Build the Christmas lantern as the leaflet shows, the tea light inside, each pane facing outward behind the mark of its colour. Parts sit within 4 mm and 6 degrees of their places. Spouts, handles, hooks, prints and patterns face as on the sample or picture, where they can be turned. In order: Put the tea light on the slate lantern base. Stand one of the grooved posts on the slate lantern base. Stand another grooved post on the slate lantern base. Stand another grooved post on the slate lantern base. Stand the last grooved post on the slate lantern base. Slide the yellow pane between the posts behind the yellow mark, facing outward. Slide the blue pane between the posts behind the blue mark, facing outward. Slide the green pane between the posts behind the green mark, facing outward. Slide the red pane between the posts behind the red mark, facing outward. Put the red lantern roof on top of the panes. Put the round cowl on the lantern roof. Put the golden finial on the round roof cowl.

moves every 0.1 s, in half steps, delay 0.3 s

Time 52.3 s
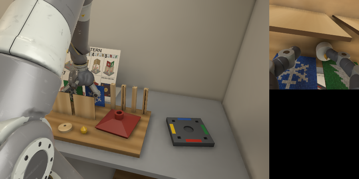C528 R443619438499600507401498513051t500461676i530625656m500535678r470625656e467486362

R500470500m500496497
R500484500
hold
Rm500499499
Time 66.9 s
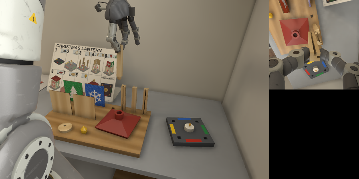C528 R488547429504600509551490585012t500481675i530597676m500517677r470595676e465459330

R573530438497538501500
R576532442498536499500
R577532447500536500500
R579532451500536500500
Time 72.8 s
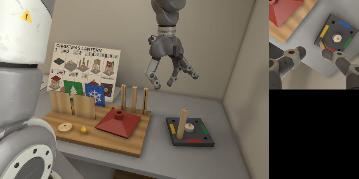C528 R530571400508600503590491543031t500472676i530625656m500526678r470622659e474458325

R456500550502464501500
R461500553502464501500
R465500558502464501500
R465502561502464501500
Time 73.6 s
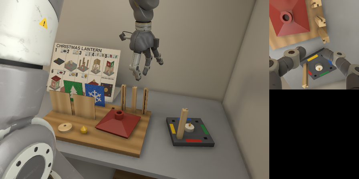C528 R509572424504600507550492586031t500472676i530625656m500526678r470622659e474462334

R491576518503490499500
R497560505
R499548497
R502542497
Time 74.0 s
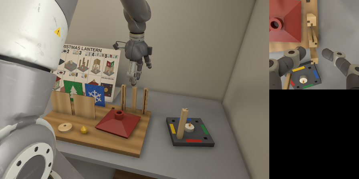C528 R505583434503600509533491594031t500472676i530625656m500526678r470622659e476469344

R503526499500500500500
hold
hold
hold
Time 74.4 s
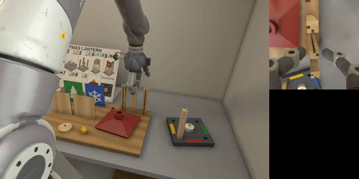C528 R504596435503600509532490594031t500472676i530625656m500526678r470622659e477473348

hold
R500502500t500507500m500493500r500503498
Rt500511500m500489500
R500502500t500511500m500489500
Rt500503499i500499501m500496499r500501499
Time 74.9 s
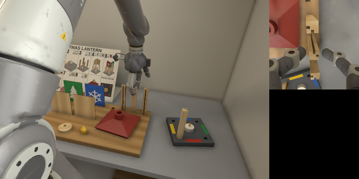C528 R504596435503600509532490594031t500472676i530625656m500526678r470622659e477474349

R498502499t500509497i500495505m500485494r500496504
R498500499t500517492i500493506m500472486r500493506
R500486500t500523490i500493506m500466482
R500468500i500492506r500492506
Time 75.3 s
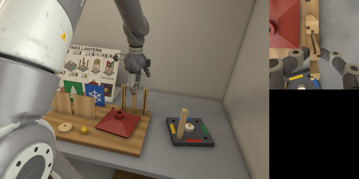C528 R504596435503600509532490594016t500479676i530625657m500519678r470624657e478474349

R501452498t500523490i500492506m500466482r500492506
R502440501i500492506r500492506
R502420501i500492505r500492505
R500402500i500492505r500492505
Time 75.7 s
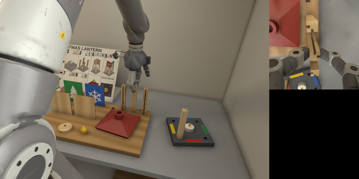C528 R504592435503600509532490594013t500481675i530616664m500517677r470616664e477473348

R502394497i500492505r500492505
R508394498i500492505r500492505
R518396498500498500500
R530400493500496500500
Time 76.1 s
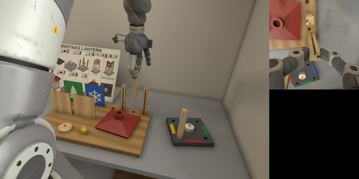C528 R504573435503599510532490594012t500481675i530606670m500517677r470606671e475467341

R552418486497494501500
R576442482497492501500
R592480479499490502500
R598510473500490500500
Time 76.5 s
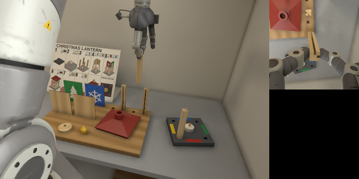C528 R509550433503599510530489595012t500481675i530600675m500517677r470600675e475463335

R600524467500488500500
R598526463500488500500
R595526457500490500500
R592524450501490498500
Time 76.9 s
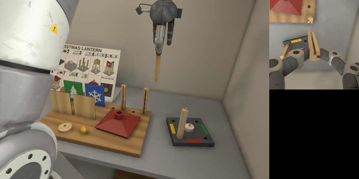C528 R529547428502600510523490597012t500481675i530600675m500517677r470599675e482465334

R588526445501488498500
R586526441498488499500
R582526436498488499500
R578526431500488500500
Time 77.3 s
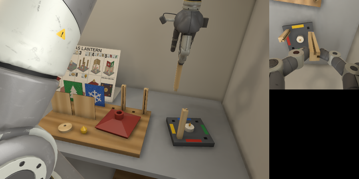C528 R550553418501599510514490599012t500481675i530600675m500517677r470599675e491467333

R572534430500490500500
R565548433501492498500
R554566447501492498500e528514494
R539582458498494499500
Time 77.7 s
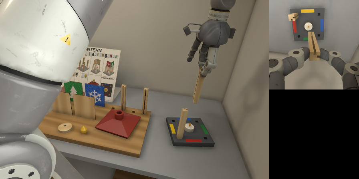C528 R568559403500600510505490599012t500481675i530600675m500517677r470599675e499468329

R525594476498496499500
R514594485
R505574492
R501548498
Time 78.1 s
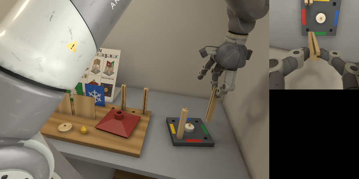C528 R579575392500600509499491600012t500481675i530600675m500517677r470599675e506472327

R499522502
hold
hold
hold
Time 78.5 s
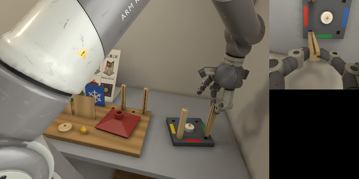C528 R580590391500600509499491600012t500481675i530600675m500517677r470599675e511476329

R499506497
R499512497
R499514497
R500510500
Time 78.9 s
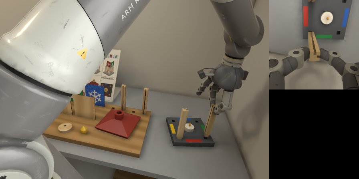C528 R580590391500600509499491600012t500481675i530600675m500517677r470599675e511477329

R500510500502498501500
R502510501
R503512499500498500500
R500516500
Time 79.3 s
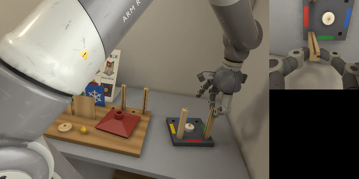C528 R580593391500600509498491600012t500481675i530600675m500517677r470599675e511477330

R500520500
R499520497
R499518497
R498522499499500502500
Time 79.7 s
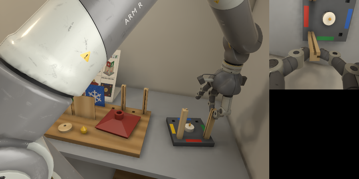C528 R580595391500600510497490599012t500481675i530600675m500517677r470599675e513478330

hold
R500514500
hold
hold
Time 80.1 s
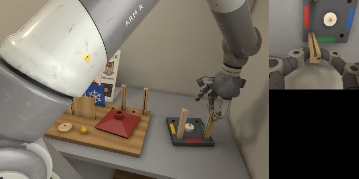C528 R580598390499600510497490599012t500481675i530600675m500517677r470599675e513479330

hold
Rt500516493m500473488
Rt500506498m500490497
Rt500499500m500501500
R500502500t500498500m500502500
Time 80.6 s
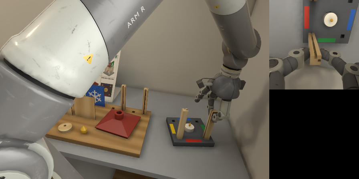C528 R580598390499600510497490600012t500481675i530600675m500517677r470599675e514480331

R500500500t500497500m500502499
Rt500496500m500503499
Rt500492501i500512492m500506500r500512492
Rt500494501i500518488r500518488
Ri500519487r500519487
R500496500t500497500i500515489r500515489
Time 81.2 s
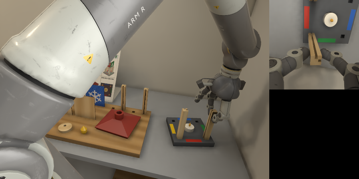C528 R580599390499600509497491600019t500478675i530600675m500521677r470599675e514480331

R497472501t500498500i500509493r500509493
R493444500i500505495r500506495
R475424505500502500500i500503497
R455422511500506500500
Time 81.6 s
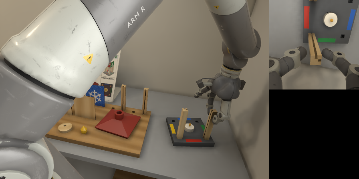C528 R580598390499600509497491600030t500473676i530619662m500526678r470618662e514480331

R430438519500508500500r500501499
R413460525499510502500
R405478529497512501500
R403486535498512499500
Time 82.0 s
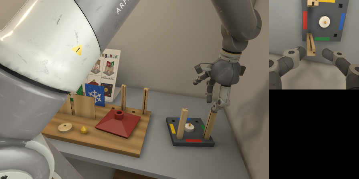C528 R575584392500600510499490599031t500471676i530624657m500526678r470624658e506472327

R405488543500512500500
R409488548501512503500
R415488557499510502500
R419490562500510500500
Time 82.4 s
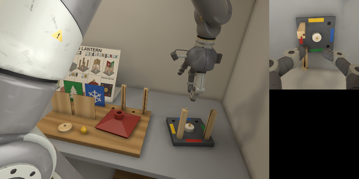C528 R555577398501600509508491599031t500471676i530624657m500526678r470625657e494465326

R424490570500512500500
R431490574500512500500
R436504577502510501500
R441524574502510501500
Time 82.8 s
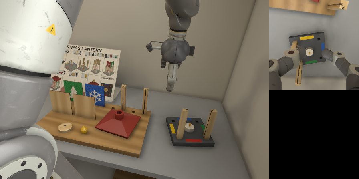C528 R535575411502600509517490598031t500471676i530624657m500526678r470625657e485463329

R458554554500508500500
R474574533
R489570514
R498556503
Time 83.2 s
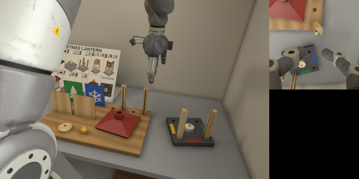C528 R521576427502600509525491596031t500471676i530624657m500526678r470625657e481467338

R501544498
R501538498
R501522498
hold
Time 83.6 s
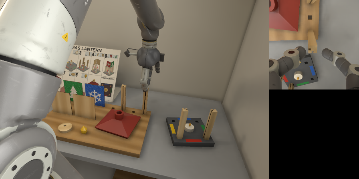C528 R517590432503600509527491596031t500471676i530624657m500526678r470625657e482473346

hold
hold
R500502500t500504500m500497500
Rt500512500m500489500
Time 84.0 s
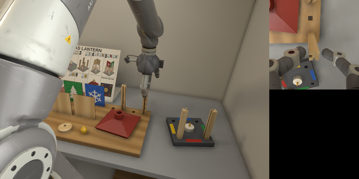C528 R517596431503600509527491596031t500471676i530624657m500526678r470625657e483475348

R500502500
R500502500t500502499m500497499
Rt500509496i500496504m500486494r500496503
Rt500517493i500493506m500473487r500493506
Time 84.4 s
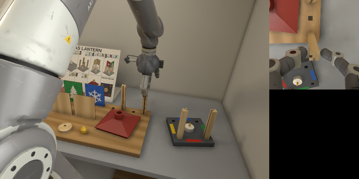C528 R517596431503600509527491596026t500474676i530624657m500523678r470625657e483475348

R500486500t500523489m500465482r500493506
R503468499t500522490i500492506m500467483r500492506
R507454497t500522490i500492506r500492506
R517450492500496500500i500492506r500492506
